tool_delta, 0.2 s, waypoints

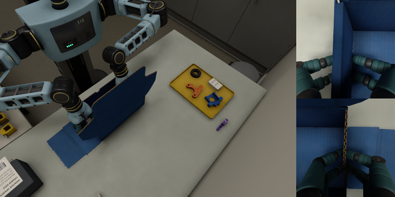R -197 716 283, 20 96 -17, -67 1 -74, 0, tips 19 -7 130, 19 5 120, -19 7 128, -19 -7 128. L -31 733 450, 31 92 -22, -67 5 -74, 22, tips 19 19 107, 19 -19 106, -19 -18 107, -19 21 107. Base. Camera 739, 5 86 51, 100 -6 0

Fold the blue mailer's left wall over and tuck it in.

R500501504499499500500t500521488i500486493m500490495r500510495 L499499508498504499506t500501501i500495503m500495503r500501502 B500500500
